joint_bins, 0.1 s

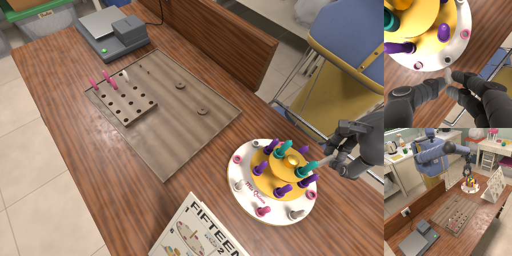R joints 117 -5 -107 115 -62 20 -9, 486 217 125, -4 -5 -100, -78 -62 6, 3, tips 0 -14 176, 15 15 178, -15 7 176. Torso joints 575. Camera 898 178 594, -26 -43 -86, -85 52 0

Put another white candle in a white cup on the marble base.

127 132 126 130 129 125 126 0 128 128 128 128 128 128 128 128 128 128
